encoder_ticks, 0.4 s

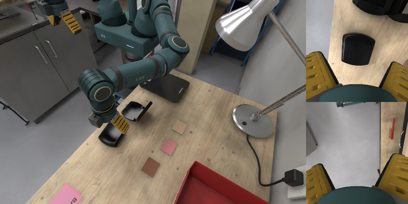R joints -35 28 -7 107 -17 57 40, 465 6 254, 0 0 -100, 0 100 0, 87. L joints 50 85 92 70 -105 101 26, 650 356 83, 0 0 -100, -12 99 0, 87. Torso joints 184. Camera 810 615 560, -54 -30 -79, -52 85 3
1645,2363,1968,3267,1853,2691,2500,87,2613,3013,3098,2850,857,3192,2342,87,184

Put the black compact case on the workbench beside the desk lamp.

1645,2364,1968,3267,1853,2690,2500,87,2608,3025,3085,2830,846,3174,2332,87,184
